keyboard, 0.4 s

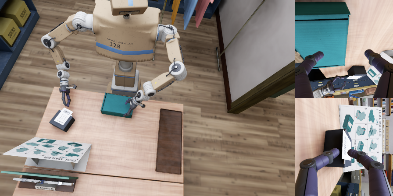R -447 1217 484, 23 23 -95, -13 -96 -27, 16, tips 0 -17 145, 0 15 145. L -11 1163 450, -46 89 -7, -6 -11 -99, 84, tips 0 51 146, 0 -50 147. Base. Camera 1303, 11 90 42, 99 -13 0

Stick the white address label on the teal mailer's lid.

R> d3 f8 s24 k2 z4 thumb 0 -4 2 index 0 8 2
